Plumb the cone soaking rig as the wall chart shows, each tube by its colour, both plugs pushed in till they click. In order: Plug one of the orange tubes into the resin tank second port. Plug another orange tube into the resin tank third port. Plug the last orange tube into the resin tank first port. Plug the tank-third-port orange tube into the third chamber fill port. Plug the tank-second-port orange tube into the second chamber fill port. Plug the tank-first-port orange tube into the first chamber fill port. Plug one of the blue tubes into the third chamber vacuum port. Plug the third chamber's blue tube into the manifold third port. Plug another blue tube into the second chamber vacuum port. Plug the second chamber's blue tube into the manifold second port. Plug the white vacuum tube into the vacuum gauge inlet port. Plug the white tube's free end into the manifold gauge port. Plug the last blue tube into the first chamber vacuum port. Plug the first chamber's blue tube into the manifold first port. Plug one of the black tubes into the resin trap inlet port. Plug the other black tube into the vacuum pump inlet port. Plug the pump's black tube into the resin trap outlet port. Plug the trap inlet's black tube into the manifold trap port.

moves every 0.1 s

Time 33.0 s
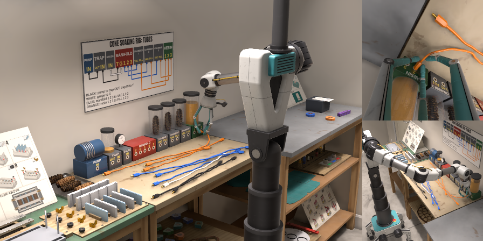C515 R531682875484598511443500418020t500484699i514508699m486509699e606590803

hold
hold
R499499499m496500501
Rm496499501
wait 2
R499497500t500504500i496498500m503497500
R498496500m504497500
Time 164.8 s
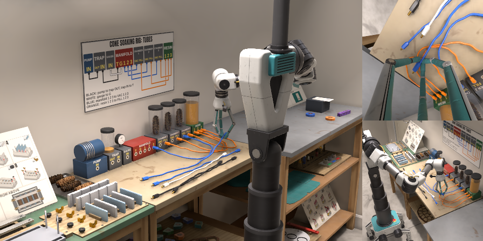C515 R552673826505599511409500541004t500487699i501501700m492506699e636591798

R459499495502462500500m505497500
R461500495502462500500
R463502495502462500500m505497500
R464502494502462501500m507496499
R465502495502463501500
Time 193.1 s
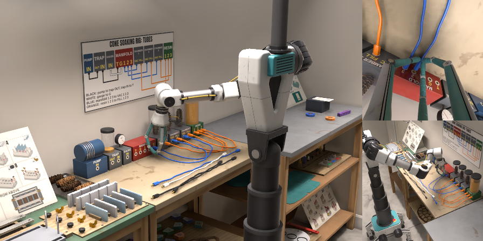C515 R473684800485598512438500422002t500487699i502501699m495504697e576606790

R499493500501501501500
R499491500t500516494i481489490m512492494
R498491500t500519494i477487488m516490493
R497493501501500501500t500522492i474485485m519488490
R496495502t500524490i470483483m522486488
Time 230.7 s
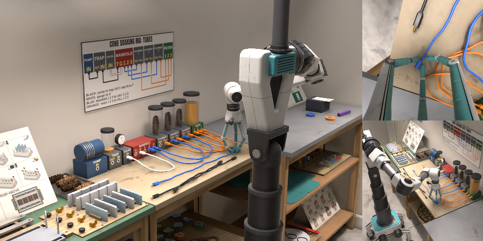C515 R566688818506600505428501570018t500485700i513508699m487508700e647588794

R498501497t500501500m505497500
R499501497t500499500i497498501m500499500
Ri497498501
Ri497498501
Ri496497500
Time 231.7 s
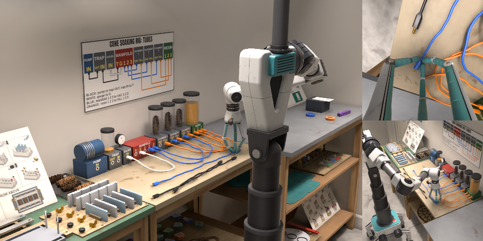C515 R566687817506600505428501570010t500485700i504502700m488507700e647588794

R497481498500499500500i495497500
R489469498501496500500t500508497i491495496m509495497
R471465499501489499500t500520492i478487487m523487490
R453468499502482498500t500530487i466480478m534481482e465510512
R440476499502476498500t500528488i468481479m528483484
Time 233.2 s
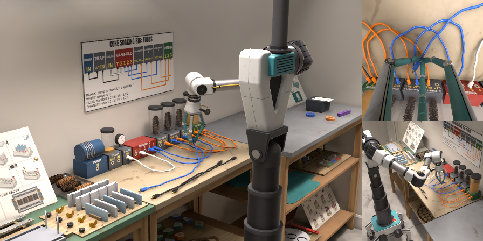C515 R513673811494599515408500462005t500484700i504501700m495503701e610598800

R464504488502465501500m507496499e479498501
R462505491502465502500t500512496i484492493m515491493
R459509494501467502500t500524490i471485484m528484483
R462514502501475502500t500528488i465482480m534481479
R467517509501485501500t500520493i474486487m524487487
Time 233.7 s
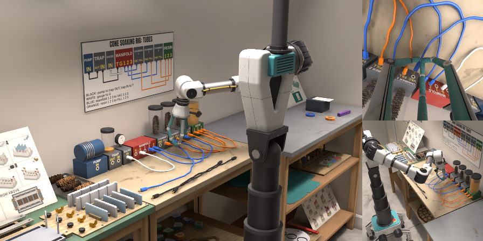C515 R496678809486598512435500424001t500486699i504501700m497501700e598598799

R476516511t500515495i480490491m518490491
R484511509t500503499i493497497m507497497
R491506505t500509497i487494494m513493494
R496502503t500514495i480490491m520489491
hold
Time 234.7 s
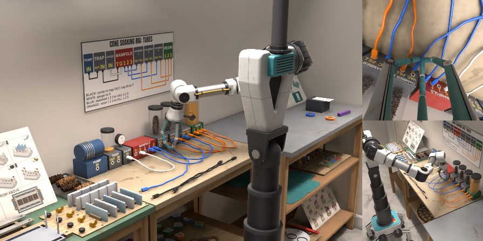C515 R490682813485598512437500422002t500485699i504501700m497501700e592600798

hold
hold
R499499499498499497500
R497500499496497495500
R494500500495495492500
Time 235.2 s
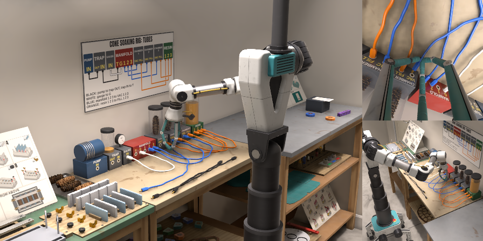C515 R489683813488599508439500421002t500485699i504501700m497501700e589600797

R494501500494495491500
R495501498495495492500
R497500498496497495500
R499499498498498497500
hold
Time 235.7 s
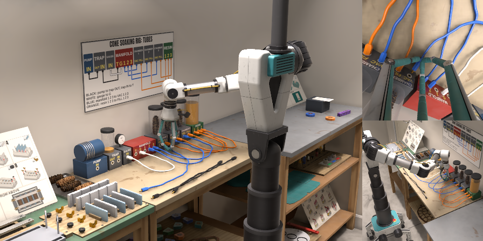C515 R488684812497600502444500417002t500485699i504501700m497501700e581598796

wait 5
R500498499
hold
hold
R498498501
R496498503
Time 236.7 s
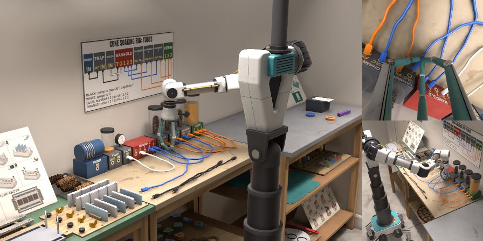C515 R488683813497600502444500417002t500485699i504501700m497501700e580598796

R494498504
R494498503
R495498502
R496498502
R497498502
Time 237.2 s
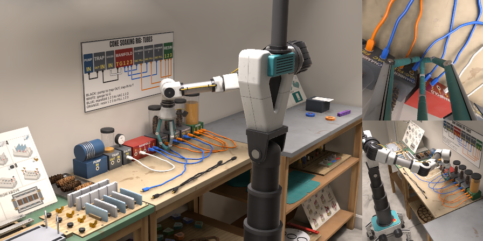C515 R486683815497600502444500417002t500485699i504501700m497501700e577598795

R497498502501500501500
R499496500503500504500
R500494499505500507500t500516494i479489490m521489489
R501492499507500510500t500519493i475487487m525487487
R500491499507500511500t500522491i471485485m528485484
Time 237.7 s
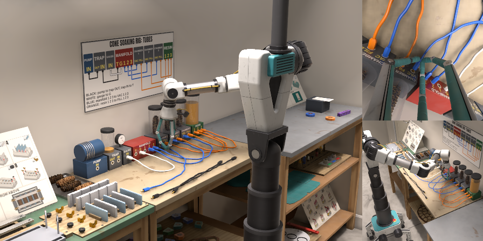C515 R485682815491599506444500417002t500486699i504501700m497501700e582598796

R498493500505500508500t500525490i468483482m532483481
R496495501t500527489i465481480m535481479
Rt500530487i462479477m538479476
R496497500501500501500
hold
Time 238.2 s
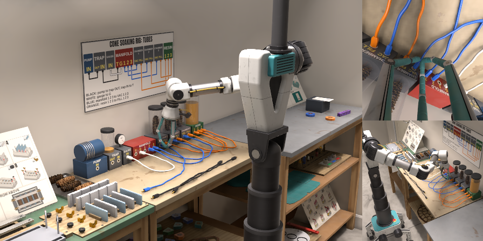C515 R485681816485598510444500417001t500486699i504501699m497500700e586599797

R498497500
hold
hold
R498498500502501502500
R498498500502502503500
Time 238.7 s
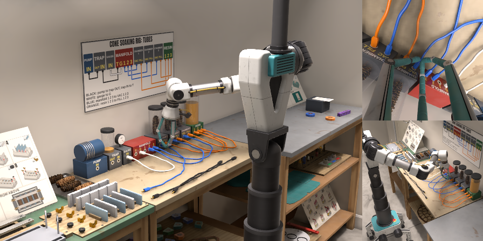C515 R485681816485598511443500418001t500486699i504501699m497500700e586599797

R495498502502502503500
R492497504
R490497506
R488496507t500526489i466482481m534482480
R489496507t500521492i472485486m527485485
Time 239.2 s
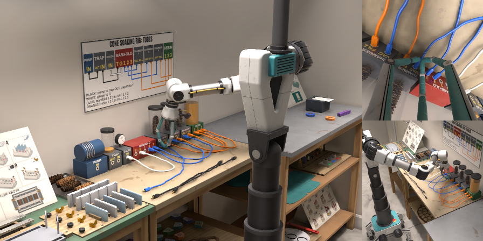C515 R483681817483598512442500419001t500486699i504501699m497500700e585600796

R492496504t500515494i478489490m521489489
R496497502t500512496i483492493m517491492
R500498499t500507498i489495496m510495495e506497503
R501498498
R502499498
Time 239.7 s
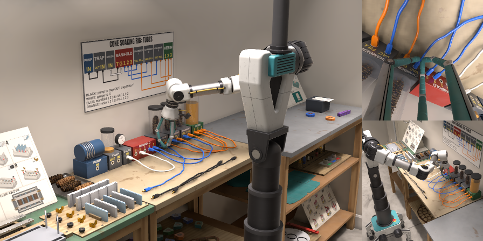C515 R483681817483598512442500419003t500485699i505501700m497501700e586599797

Ri488495495m512494495
Rt500509498i486494495m513493495
Rt500510497i485493494m515493494
Rt500511496i484492493m516492493
Rt500512496i482492493m517491492
Rt500513495i481491491m518490491
Rt500512496i483492493m516492492
Rt500507498i494498496m505498496
Rt500501500i505505499m494504499
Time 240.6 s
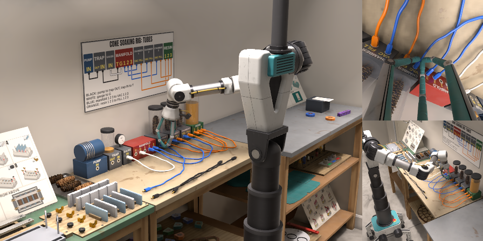C515 R484681817482598512442500419002t500486699i504501700m497502700e587599797

Rt500498500i509507500m490506500
Ri511506501m491506500
Ri507504501m494503501
R500498498i502501500m498501500
hold
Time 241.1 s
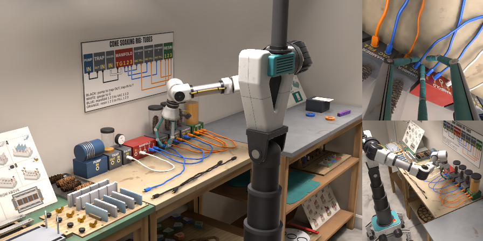C515 R484681817482598512442500419020t500484699i515509699m487508699e587599797

Ri499499500
hold
R501496498
R502491497
R503483493500499500500
R505474486500497500500
R503470471500492499500
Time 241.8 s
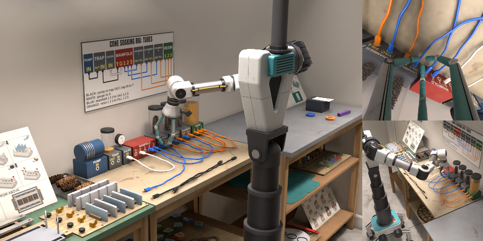C515 R484677815482598512443500418019t500484699i514508699m486508699e589597798

R498473454499485498500
R493480441499479498500
R490488434499475497500
R489493432499474497500
R489497431499474497500
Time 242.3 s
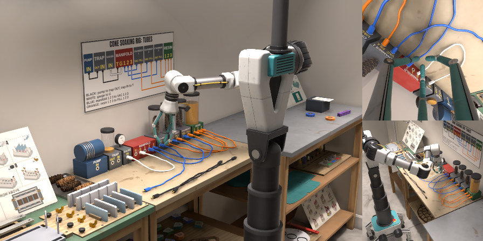C515 R482669791482598506469500405019t500484699i514508699m486508699e586596798

R488499431499474497500e477501493
R488500431499474497500e474501491
R488500432499474498500e471501490
R488501432500474498500
R489501432500474498500
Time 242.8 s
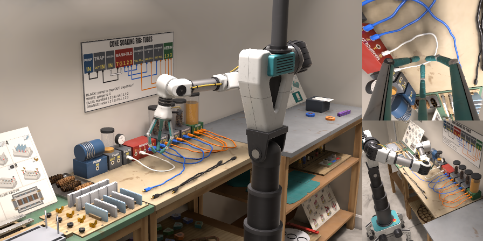C515 R477669762485599499508500400019t500484699i514508699m486508699e574597794

R488501431500474497500
R488501431501474497500
R488501431501475498500
R488501431501475498500
R488501431501474498500
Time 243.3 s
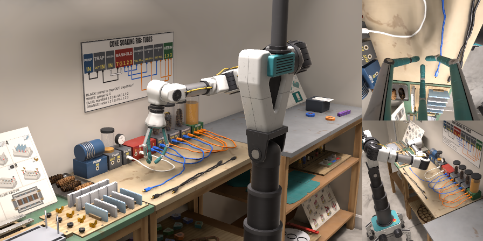C515 R473670735489599496542501409019t500484699i514508699m486508699e557598784

R489500434501475498500
R489500440501477498500
R491500450501481499500
R494500461501486499500
R496500473500490500500
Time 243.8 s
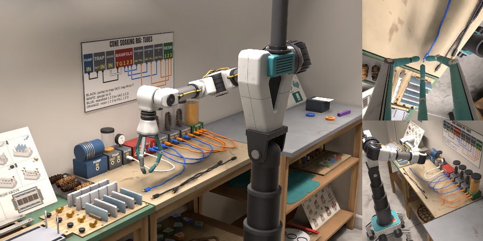C515 R468671709494600495570500428019t500484699i514508699m486508699e542598772

R498500483500494500500
R499500490
hold
R500499497500499500500
hold
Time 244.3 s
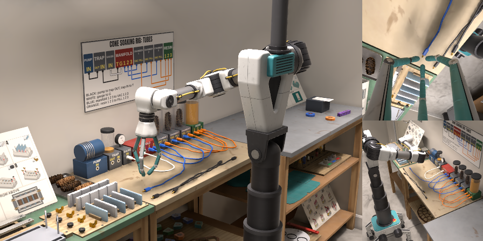C515 R467671703495600494575500434019t500484699i514508699m486508699e539598769

hold
hold
R505508502
R511518505
R517530508
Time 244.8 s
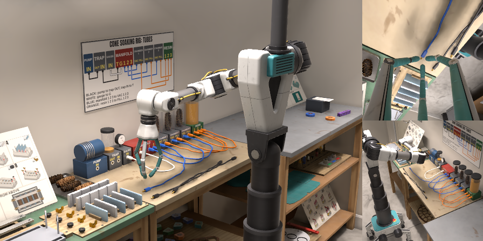C515 R470675704495600494575500434019t500484699i514508699m486508699e541599770

R518534508
R513532506
R507526502
R502518500
R501511499
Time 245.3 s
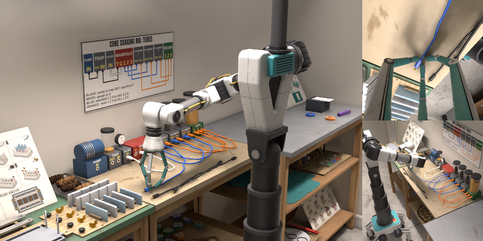C515 R474686707495600494575500434019t500484699i514508699m486508699e546605771

R500505499
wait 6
R500500498
hold
hold
hold
R501501499t500504500i496498500m504498500
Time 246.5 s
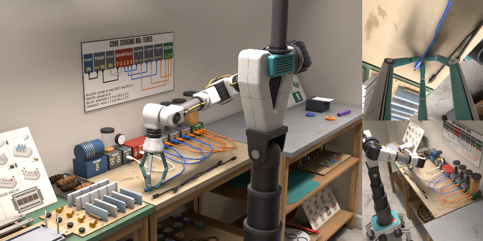C515 R474688707495600494575500434019t500484699i514507699m486508699e546606771

R501501500
R501502500t500504500i496498500m504498500
Rt500499500i496498500m500499500
hold
Ri496498501
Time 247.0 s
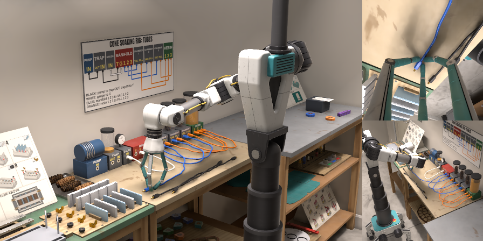C515 R474688707495600494575500434013t500485699i508505699m488508700e546606771

hold
Ri496498500
Ri496497500
R500500499i496497500
R500498499i496498500
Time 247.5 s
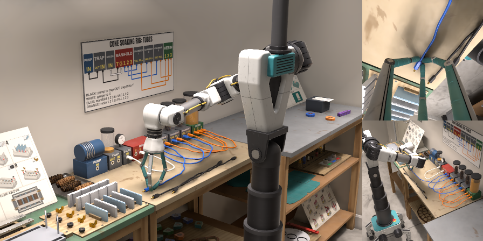C515 R474688707495600494575500434010t500484700i504502700m488507700e546606771

R500493500i496498500
R500481503500501500500i495497500
R501470509500503500500t500511496i487492493m514492494
R501467528499508501500t500523491i474485485m528484487
R502470548499514501500t500531486i464479476m535480480
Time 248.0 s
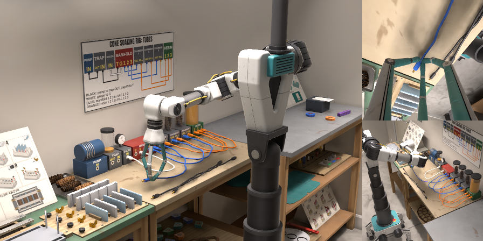C515 R474679713494600494571500430001t500487698i502501699m495503697e548602775

R503477563498519501500t500522491i472484484m523486488
R503482567498523502500t500514496i482490491m512492495
R504488565499526502500t500513496i483490492m511493496
R504492562499529502500i482490491m512493495
R504496557500531502500t500514495i481489490m513492494e532496519
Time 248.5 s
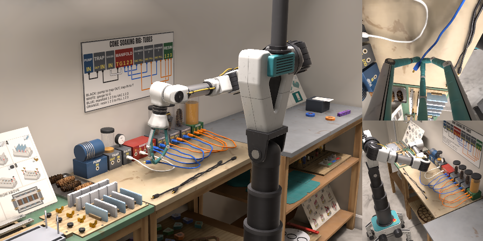C515 R475673739489599494545500411002t500487699i502501700m495504697e563599788

R505498553500532502500t500515495m514491494
R505500549500533502500i480488489m515491493
R505501547500534502500t500516495i479488489m515490493
R505503545501534502500t500517494i478488488m516490492
R505503544501534502500i477487488m517489492
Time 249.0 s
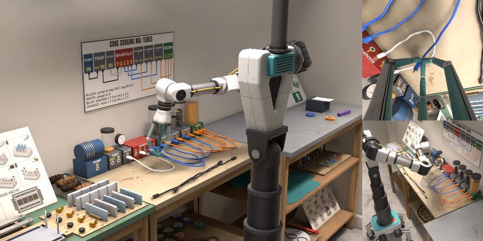C515 R477673762485599500497500400001t500487699i502501700m496503697e574599793

R505504543501534502500t500518493i477486487
R505503544501534502500i476486486m518489491
R503506544502534502500t500519493i475486486
R500508545502532502500i474485486m519488491
R492513539502524501500t500520492i473485485m520488490
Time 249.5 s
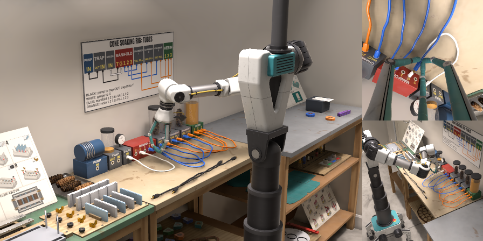C515 R478676784485598510445500417001t500487699i502501700m496503697e579602794

R486518530501515501500t500521492m520487490
R485517519i472484484m521487490
R487513512t500522491i471484483m521487489
R493506506i471483483m522486489
R496502502t500523491i470483482m522486488
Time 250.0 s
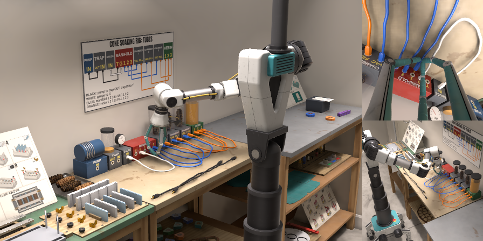C515 R473682792485598512437500422000t500487698i503501700m497503696e575604791

Ri469482482m523486488
Rt500524490i469482481m524485487
R500499498t500525490i468482481
Ri467481480m525485487
Rt500526489m525484486
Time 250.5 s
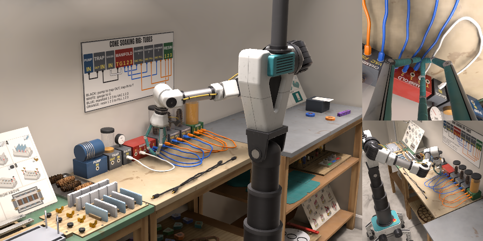C515 R473682792485598512438500422000t500488698i502501700m497503696e575604791

Ri466481479m526484486
Rt500527488i465480478m527484485
R499499499
R495501501t500528488i464480477m528483484
R491503503i463479477
R491502503t500529488m529483484
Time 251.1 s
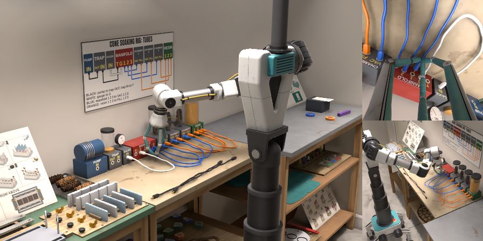C515 R471683792485598512438500422000t500488698i502501700m497502696e573604790

R493501503
R495499502500500500500i463479476
R496499502
R496498502
R497498502
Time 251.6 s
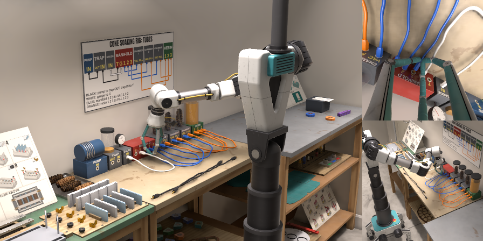C515 R469684794485598512438500422000t500488698i502501700m497503696e571604789

R498496501
R499493501501499501500
R499491501501498501500
R498491501
R497493502
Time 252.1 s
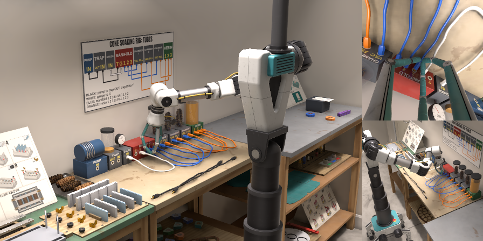C515 R468682794485598512439500421000t500488698i503501700m497503696e571603790

R496495503
hold
hold
R498497500
hold
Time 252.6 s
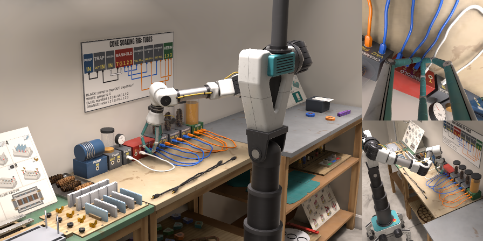C515 R468681795485598512439500421000t500488698i503501700m497503696e570603790

hold
hold
R498498500501501501500
R497499500501502502500
R495499502
R492498505
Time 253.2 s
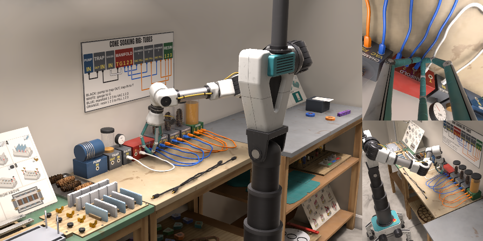C515 R467682795484598512438500422000t500488698i503501700m498503696e570603789

R490496507
R488495508
R489495508
R491496506
R496497502e500496502
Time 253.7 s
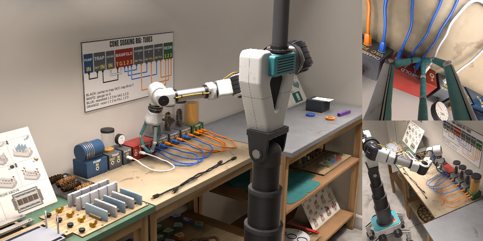C515 R466682796485598512437500422000t500488698i503501700m498503696e568603789

R500498499
R501499498
R501499498501500501500
hold
hold
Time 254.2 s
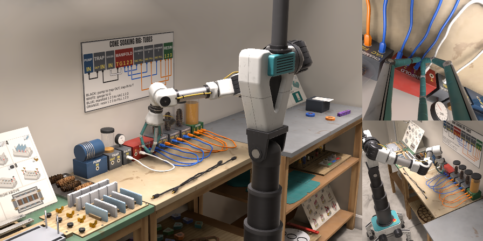C515 R466682796484598513437500422000t500488698i503501700m498503696e570602789

R497498501500499500500
R495498503
R492497505500499500500
R490497506
R490497506
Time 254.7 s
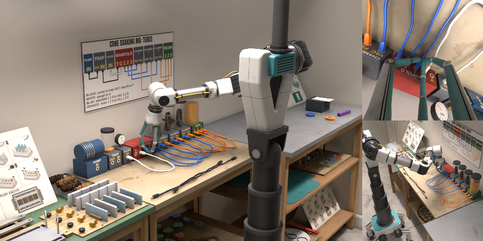C515 R466682796485598512438500422000t500487698i503501700m498503696e568602789

hold
R495497503
R499498500
R500499500
R500499499
